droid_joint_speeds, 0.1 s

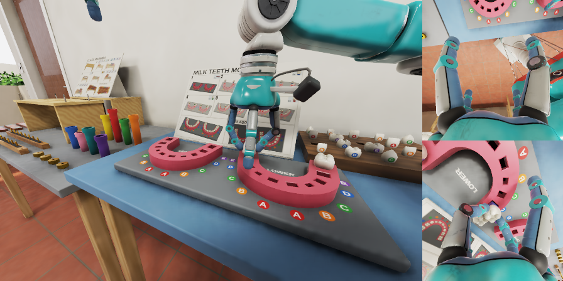R joints 77 49 -60 115 88 -97 18, 410 -155 875, 1 0 -100, 48 88 1, 18, tips 0 -16 123, 75 0 122, 0 15 123, -76 0 122. L joints 118 48 -73 98 -59 98 -12, 391 91 1091, 0 0 -100, 0 -100 0, 126, tips 0 73 123, 73 0 123, 0 -73 123, -73 0 123. Torso joints 346. Base. Head -13 19. Camera 169 -21 978, 92 -21 -33, -22 -97 0

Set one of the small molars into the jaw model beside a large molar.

[-0.08, -0.02, -0.06, -0.01, -0.11, 0.06, -0.02, 0.97, 0.000, 0.000, 0.000, 0.000, 0.000, 0.000, 0.000, 0.000, 0.000, 0.000, 0.000, 0.000, 0.00, 0.00, 0.00, 0.00, 0.00, 0.00, 0.00, 0.00, 0.000, 0.000, 0.000, 0.000, 0.000, 0.000, 0.000, 0.000, 0.000, 0.000, 0.000, 0.000, 0.000, 0.000, 0.000, 0.00, 0.00, 0.00]
